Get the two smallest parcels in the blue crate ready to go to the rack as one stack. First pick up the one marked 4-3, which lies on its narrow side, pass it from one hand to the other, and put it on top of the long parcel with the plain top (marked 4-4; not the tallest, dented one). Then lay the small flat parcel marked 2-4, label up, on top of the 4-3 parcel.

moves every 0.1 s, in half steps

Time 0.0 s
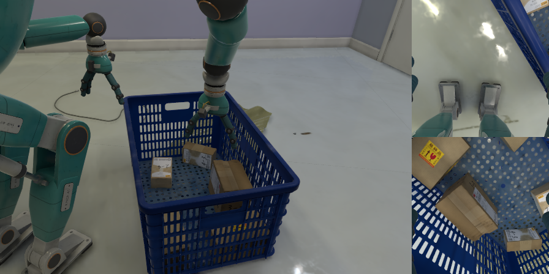C532 R509626453500600499408501539126t500425646i512574647m488574647e506517399 L417617501500600500592500461126t500575645i512426647m488426647e354556460

Rt500501500i500499500m500499500 Lt500499500i500501500m500501500
R500496503503496497500t500509500i500491500m500491500 L500498500503502497500t500491500i500509500m500509500e489504501
R499492507507490495500t500512500i500488500m500488500 L501496498508504491500t500488500i500512500m500512500e471510504
R497484516510482490500t500511500i500489500m500489500 L501492496512508482500t500489500i500511500m500511500
R497478529513476485500t500508499i500490499m500490499 L505488494518512476500t500492500i500511500m500511500e447514479
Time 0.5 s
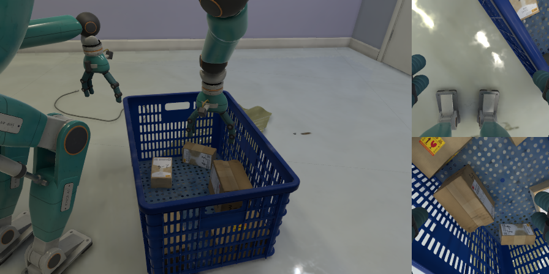C532 R509624455504600504405503532109t500436646i512562647m488562647e506516398 L417616501507600505590496458109t500564646i512437647m488437647e348557460

R496472543514470483500t500507500i500489500m500489500 L509484495522514474500t500493500i500511500m500511500e445512475
R494470555514468483500t500506500i500489500m500489500 L511482496523514472500t500494500i500511500m500511500e447510477
R493470565512466482500t500506500i500495500m500495500 L515480497523514472500t500494500i500504500m500504500
R493470572510466482500t500507500i500496500m500496500 L521480497524516474500t500494500i500504500m500504500e461502475
R493468580507466485500t500507500i500497500m500497500 L525478498526516475500t500493500i500504500m500504500e467502480
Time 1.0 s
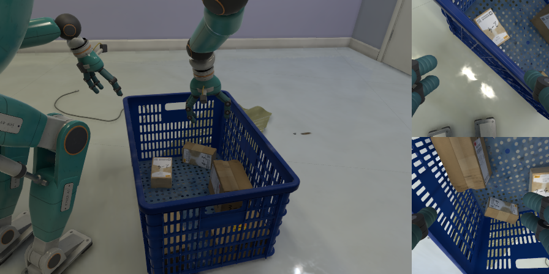C532 R507616471516597519401516504087t500446646i512550647m488550647e507516401 L422611500533591523581485444089t500554646i512449647m488449647e335560453

R494468586504464485500t500499500i500497500m500497500 L528476500526518478500t500502500i500503500m500503500e468502492
R493470593504464485500t500500499 L532474503526518478500t500498500i500506500m500506500
R495472597501464486500t500503500 L536472504526518478500t500497500i500501500m500501500
R495474597500464487500t500504500i500498500m500498500 L540470505527520480500
R495476597497462487500i500499500m500499500 L545466506528522482500i500502500m500502500
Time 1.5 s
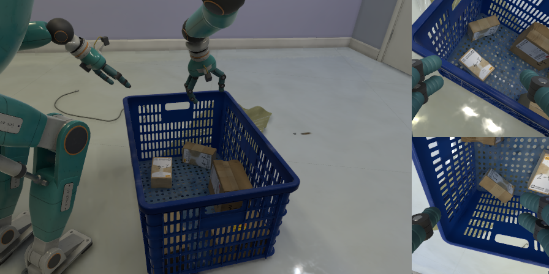C532 R505608498521594528410530469080t500451646i512547647m488547647e508518416 L433602501557573538566488425079t500549646i512453647m488453647e329560453

R496480593496462489500t500503500i500497500m500497500 L549466507527522483500i500499500m500499500
R497484591494462492500t500499500i500500499m500500499 L553464508527524486500t500498500i500502500m500502500e504504539
R497488586492462494500t500501500i500501500m500501500 L558462512529526487500t500499500i500499500m500499500e510504550
R498492581494462495500t500499500 L559462513527528489500e517500555
R500498572493462496500 L559460513525528492500e523496566
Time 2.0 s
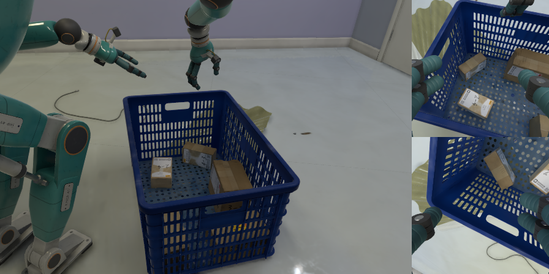C532 R505605520518594530427533440079t500451646i512547647m488547647e505519436 L446593504572557539547501412077t500548646i512454647m488454647e331561464

R501502565491462498500 L561458514524530496500
R501508555490460500500 L560460516521532499500
R501512545489460501500 L560460516518534500500
R502518535487464503500 L555462515516536503500
R502522523489466504500 L551464516513536506500
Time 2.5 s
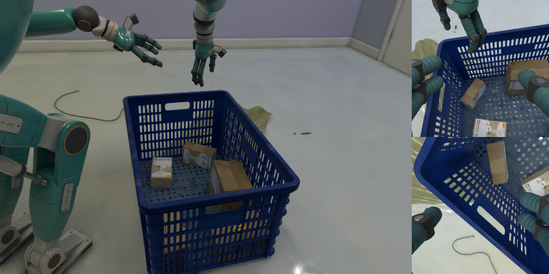C532 R505608534507597524454524414080t500451646i512548647m488548647e498519453 L464581508583550524516520403078t500548646i512453647m488453647e339556487

R503520513492472504500 L544468516508536509500
R502514507495480503500 L537472512505538509500e537436616
R500510503497488503500 L527476512502538510500
L520482511498534512500
L514486509497528510500
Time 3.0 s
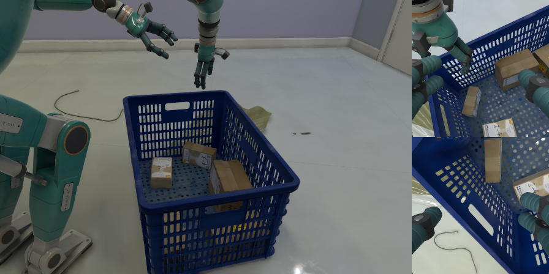C532 R505611536501598521466520408080t500451646i512548647m488548647e494520458 L471575510582557501485523404078t500548646i512453647m488453647e348540515

L509490505496520507500
L503496503496512505500
L500498500
hold
hold
hold
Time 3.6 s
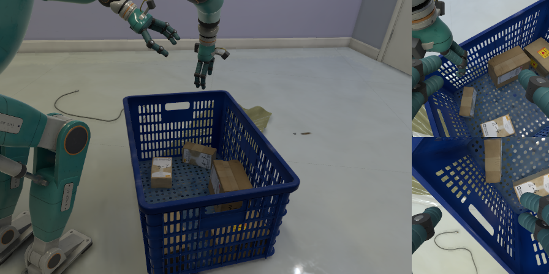C532 R505611536501598521466520408080t500451646i512548647m488548647e494520458 L472574511580560491474521406078t500548646i512453647m488453647e351533522

R500502500 L500504500
R501510498498500499500e497514500 L500510500e499520492
R500522497e498528499 L500520497e497540485
R500532497e501538496 L498532499e497552482
R500538500e503544497 L500538500e498558483
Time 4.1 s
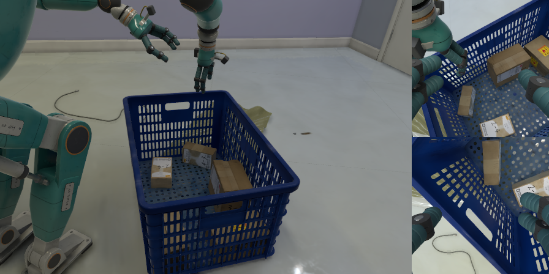C532 R506616535502598520466520408080t500451646i512548647m488548647e494526458 L472580511580560491474521406078t500548646i512453647m488453647e351540519

R498546499e501550498 L500544500e498562483
R498554499499500502500e499552502 L501552498e500566482
R500552500e502552501 L500550500500500500500e500564484
R502546501e506550499 L500548500e500562487
R501544498e509548495 L500542500e500558490
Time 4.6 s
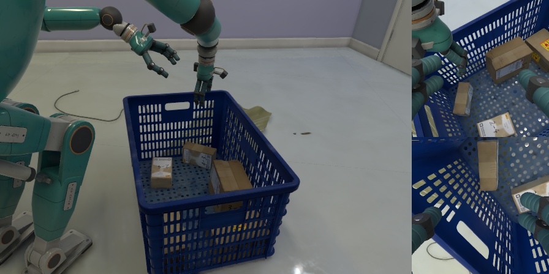C532 R505628535501598519466519408080t500451646i512548647m488548647e494539458 L472592511580560491474520405078t500548646i512453647m488453647e351557515

R500542500e511546496 L500542500e501556493
R502544501e510546498 L500544500e501558493
R502542501e511546496 L500544500499500502500e501558493
R500542500e511548496 L500542500e501558493
R500540500e512546495 L500540500e501558496
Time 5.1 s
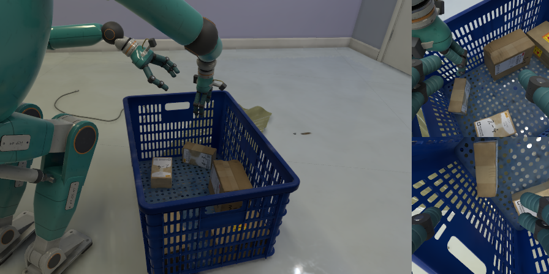C532 R505640535501598520466519408080t500451646i512548647m488548647e497552457 L472603511579560491474520405078t500548646i512453647m488453647e351572513

R502542501e513548497 L500542500e501560496
R502540501e514548496 L502540501e501560496
R500542500e514548496 L500542500e502560494
R501540498e514546496 L500540500e501558496
R502540501e513546497 L500542500e502558494
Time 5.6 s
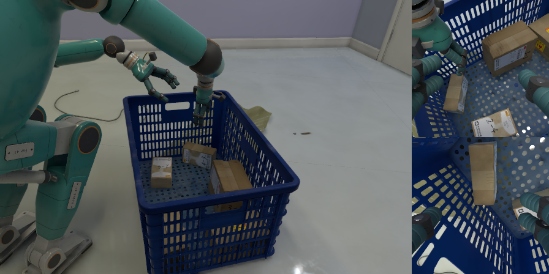C532 R505653535501598520466519408080t500451646i512548647m488548647e501565456 L472616511580560491474520405078t500548646i512453647m488453647e351588512

R502540501e511546499 L500542500e502558494
R502538501e514544499 L500538500e502556494
R500540500e513544497 L502538501e502556494
R500538503e513542497 L500538500e504556493
R502538501e513542497 L500538500e502554491
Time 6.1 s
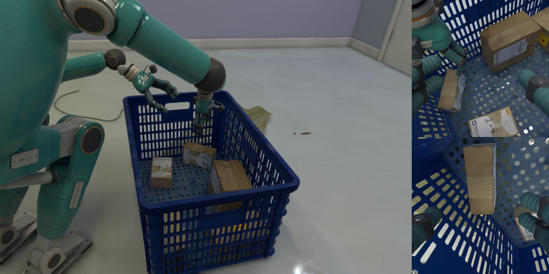C532 R506663535501598520466519408080t500451646i512548647m488548647e504577455 L472626511580560491474520405078t500548646i512453647m488453647e352603510

R500536503501500498500e510542498 L502538501501500498500e502552491
R502538501e510540498 L502538501e502550488
R502538501e508538499 L500538500e503548487
R500534500e507536501 L500536500e503546484
R500530500e507532498 L500530500e504540485
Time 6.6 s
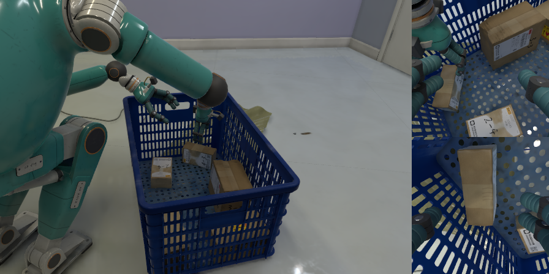C532 R506673536502598520466519408080t500451646i512548647m488548647e507588455 L472636511580560491474520406078t500548646i512453647m488453647e353617507

R500522500e504524498 L500522500e503530484
R500514500e501512498 L500514500e502518481
hold
R500502500 L500502500
hold
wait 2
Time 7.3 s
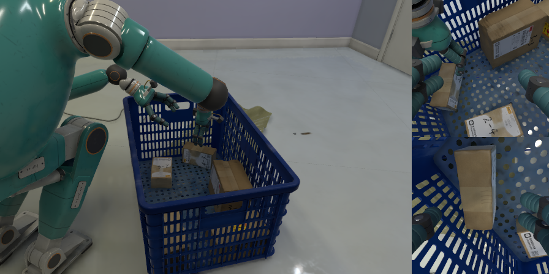C532 R506675536502598520466519408080t500451646i512548647m488548647e507591455 L472639511580559491474520405078t500548646i512453647m488453647e354621504

hold
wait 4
R507518511
R515538520t500505500i500496500m500496500
R519564521501498498500i500495500m500495500 L500502500
R520578517t500505500
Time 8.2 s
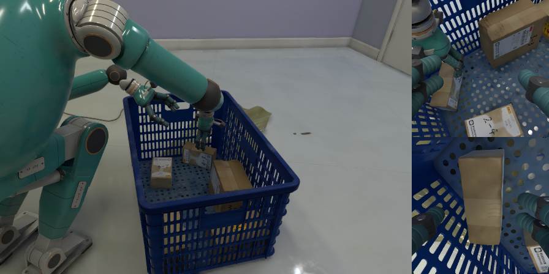C532 R508683539502598520466520408074t500454646i512545647m488545647e503594460 L472639511580559491474520405078t500548646i512453647m488453647e354621504

R516578508i500495500m500495500
R512564502i500495500m500495500
R507548495t500504500i500495500m500495500
R505532497t500504500i500495500m500495500
R503516500t500505500i500495500m500495500
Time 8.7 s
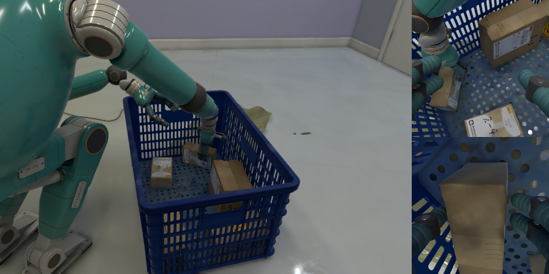C532 R512698540502598521467520408063t500459646i512539647m488539647e493600468 L472639511580559491474520405078t500548646i512453647m488453647e354621504

Rt500505500i500495500m500495500
R500502500t500505500i500495500m500495500
Rt500505500i500495500m500495500
Rt500500499i500495500m500495500
Rt500503499i500498499m500498499
Rt500507499i500497499m500497499
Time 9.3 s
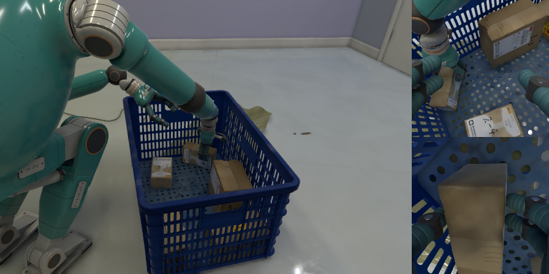C532 R512699540503598521467521408054t500462646i512533647m488533647e492600469 L472639511580559491474520405078t500548646i512453647m488453647e354621504

R500496500t500511499i500495499m500495499 L499502502
R500480500498500499500i500494499 L497516510503506500500
R501460498498498496500t500510499i500493499m500493499 L493528521504512498500
R499438486499498492500i500492499m500492499 L492530525505514497500
R493424471499498486500 L495528522505512497500
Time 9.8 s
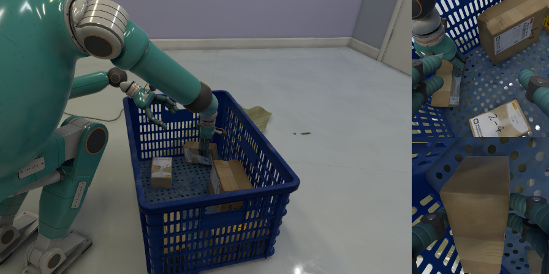C532 R512693539505598520468520407051t500465646i512534646m488533647e498597463 L471643514580559488469523408078t500548646i512453647m488453647e352620508

R487418456500498484500 L496520515
R481416445501500486500 L498508506500502500500
R478418435503502487500
R476420431502504488500
R476424428502506488500
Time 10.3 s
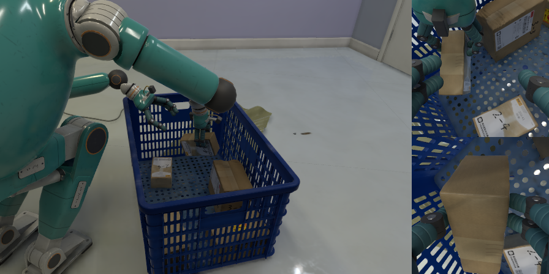C532 R507670522520596521471526408051t500465646i512533647m488532647e513586444 L471646516580559485466524409078t500548646i512453647m488453647e351619510

R475426427503510487500
R473432429506512487500
R475436436506512487500
R481450448505512488500
R485466464504512493500
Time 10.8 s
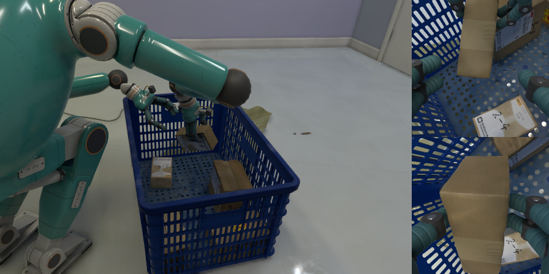C532 R501652504533591523465534413051t500465646i512533647m488532647e518575431 L471646516580558485466524409078t500548646i512453647m488453647e351619510

R491482482501508496500
R497492495
hold
R500500500500500500500
hold
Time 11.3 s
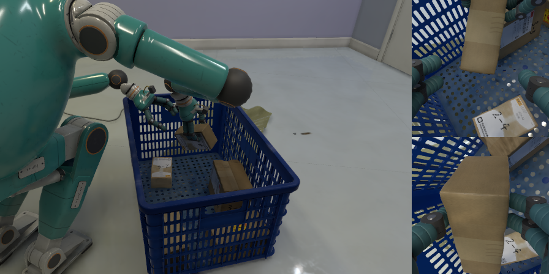C532 R500650502536591522463536414051t500465646i512533647m488532647e519575431 L471646516580559486466524409078t500548646i512453647m488453647e351619510

hold
L511506499500504497500
L527514496501506496500t500499500i500501500m500501500
L543524492499508494500t500496500i500505500m500505500
L556534486501510493500
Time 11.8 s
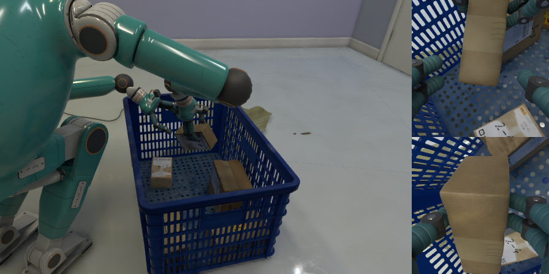C532 R500650502536591522463536414051t500465646i512533647m488532647e519575431 L478650515581556481462525411074t500546646i512455647m488455647e355618511

L554536485
L544532484500502497500t500497500i500505500m500505500
L531524487i500505500m500505500
L522518492t500496500i500505500m500505500
L514510496t500496500i500505500m500505500
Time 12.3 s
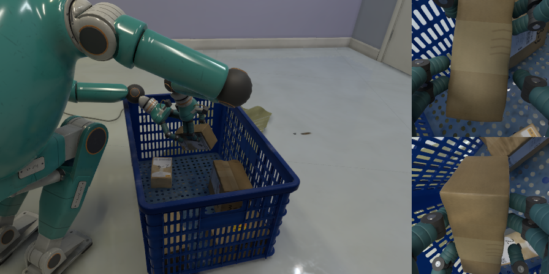C532 R500650502536591522463536414051t500465646i512533647m488532647e519575431 L487657512582554480461526412063t500542646i512462647m488462647e366614509

L505504497t500496500i500505500m500505500
Lt500495500i500505500m500505500
Lt500495500i500505500m500505500
Lt500495500i500505500m500505500
Lt500494500i500500499m500500499
Rt500506499i500494499m500495499 Lt500498499i500501499m500501499
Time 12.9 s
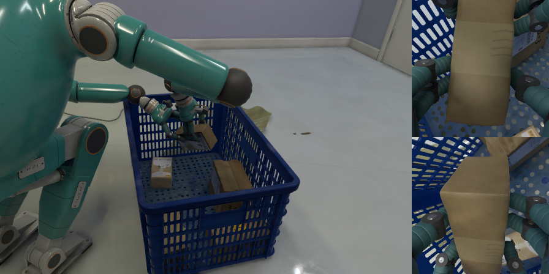C532 R500650502536591522463536414051t500465646i512534647m488533647e519575431 L488657512582554480461526412052t500535646i512466647m488466647e367614509

Rt500502500i500498500m500498500 Lt500496499i500504499m500504499
R500500500t500499500i500501500m500501500 Lt500493498i500509499m500509499
Rt500498500i500502500m500502500 Lt500490498i500510499m500510499
Rt500496500i500503500m500503500
Rt500495500i500504500m500505500
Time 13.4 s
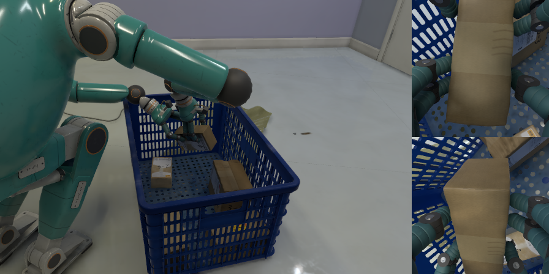C532 R500650502536591522463536414057t500462646i512537647m488536647e519575431 L488657512582554480461526412050t500535646i512468647m488468646e367614509

Ri500504500 L500500500t500489498
Ri500502500
R498496499t500496500i500504500m500505500
R491478495t500494500i500506500m500507500
R482456490500502500500 L500498500500502500500
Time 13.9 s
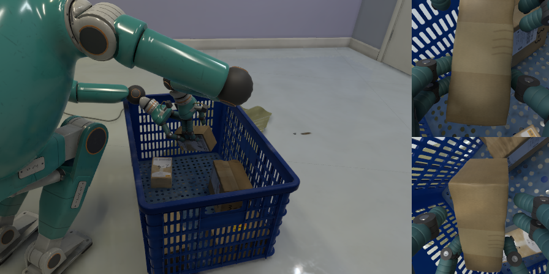C532 R499647501536591522463536414070t500456646i512543647m488543647e519574430 L488657511581554480461526412049t500535646i512468647m488468646e367614509

R477438487497506503500 L503500500499508502500
R480432486493514505500 L504502498496514502500
R499448494488522508500 L505500488493524505500
R519468505484530510500 L502500473492530506500
R534486512483532512500 L495502452495534506500
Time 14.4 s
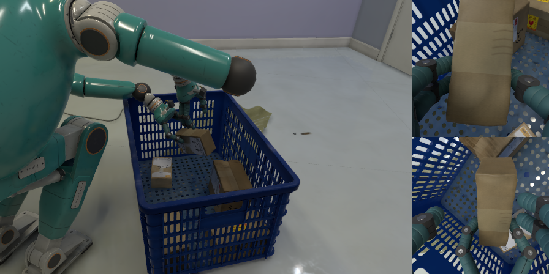C532 R499634500533594507445525420074t500454646i512545647m488546647e521569434 L488658507574556462443521420049t500535646i512468647m488468646e373609513

R538494513485528511500 L489504434496534507500
R532498511489520507500 L486504416498534509500
R521500507493514505500 L481506407501532508500e516494487
L478508401504528508500
L479508400507526511500
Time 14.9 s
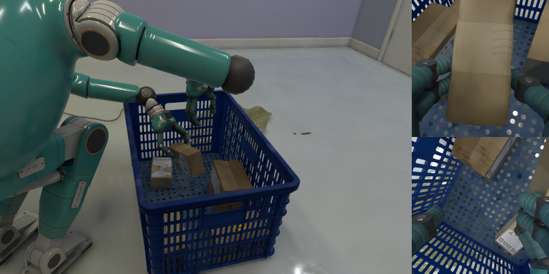C532 R505634501529596495433517427074t500454646i512545647m488546647e520569438 L484660486557561445423516438049t500535646i512468647m488468646e378607510

L480508398510524510500
R502500501 L482510399510520510500
L482514399511518512500
L483516401513518513500
L487518406514516514500
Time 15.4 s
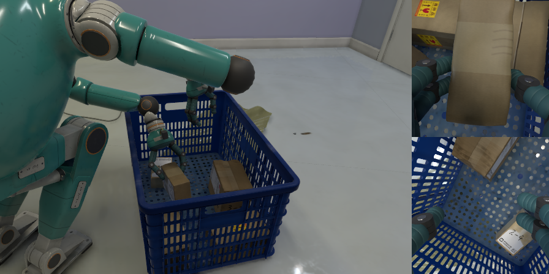C532 R505634502529596496433517427074t500454646i512545647m488546647e520569438 L479664455537573443410512457049t500535646i512468647m488468646e383607500

L491518417516514516500
L496514439513510513500
L498510462509506508500
L498504483505504504500
L499500494
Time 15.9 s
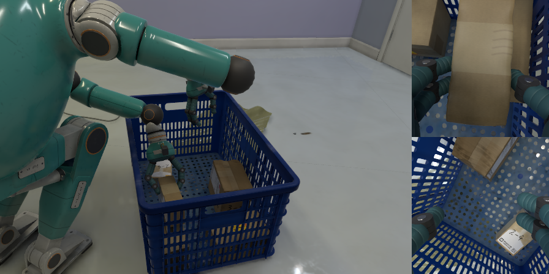C532 R505634502529596496433517427074t500454646i512545647m488546647e520569438 L477667444526581448407507465049t500535646i512468647m488468646e391602490

hold
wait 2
L502500501
L503512500502498501500
L501524498503496503500
L500526500
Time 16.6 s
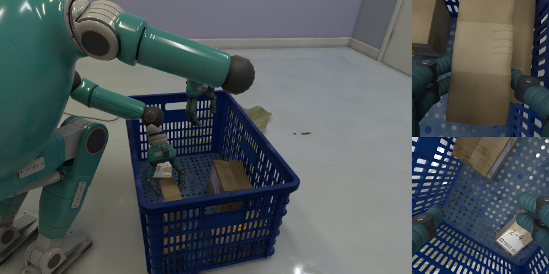C532 R505634502529596496433517427074t500454646i512545647m488546647e520569438 L478669443526581448407507464049t500535646i512468647m488468646e392601488

L500522500
L500518500501500498500
L500516500t500492498i500506498m500506499
Lt500497500i500502500m500502500
Lt500501500i500499500m500499500
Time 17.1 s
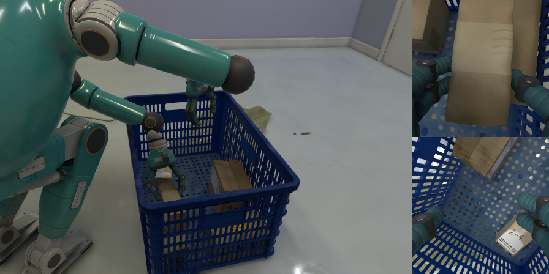C532 R505633502529596496433517427074t500454646i512545647m488546647e520569438 L478674443527582449407508463050t500535645i512468647m488468646e394600486

L499500502t500502500i500498500m500498500
Lt500503500i500497500m500497500
Lt500504500i500496500m500496500
Lt500506500i500494500m500493500
Lt500504500m500495500
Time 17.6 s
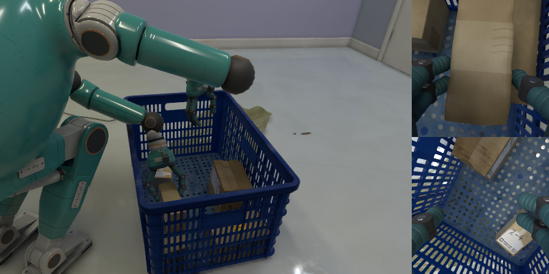C532 R505634502529596496433517427074t500454646i512545647m488546647e520569438 L478674444527582450407507463060t500540646i512463647m488463647e393600486

Lt500502500
Rt500492500i500509500m500508500 L502492504
Rt500484500i500517500m500516500 L500472513m500499500e493506531
L498448524499498502500e486510551
L495426535497498503500
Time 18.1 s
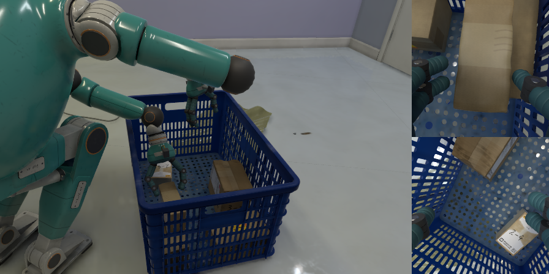C532 R505634502529596496433517427100t500441646i512558647m488558647e520569438 L478668446527582449408507463065t500542646i512460647m488460646e391601492

R493504502500502503500 L494408542493498505500
R480514509502504507500 L492404548490498510500
R463532516508506512500 L486406551487496513500
R450550523513508519500 L481410554486494514500
R441564527514512524500 L472416560483494514500
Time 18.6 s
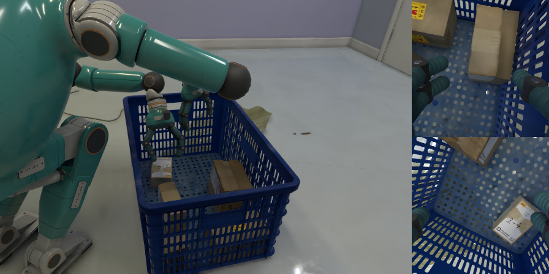C532 R497640505520598500429514431106t500438646i512561647m488561647e518575439 L474643459522579443409496459065t500542646i512460647m488460646e388600507

R441572527514516527500 L461426563480494517500e478492557
R445576522517518527500 L447438568478494521500
R452576517515520526500 L437456570475492524500
R459574515514522524500 L427474572472492524500
R463572513515524523500 L422490573472492524500
